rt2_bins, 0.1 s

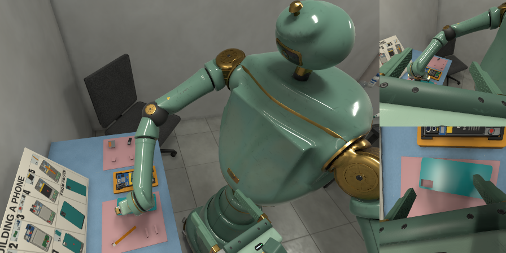R 474 -160 63, 6 -44 -89, -100 -2 -5, 110. L 346 129 455, 3 -99 -10, -100 -2 -10, 110. Base. Camera 542 258 898, -41 -58 -70, -86 50 9

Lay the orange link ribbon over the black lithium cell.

0 129 130 128 126 128 129 0 128 128 128 128 128 128 0 128 128 128
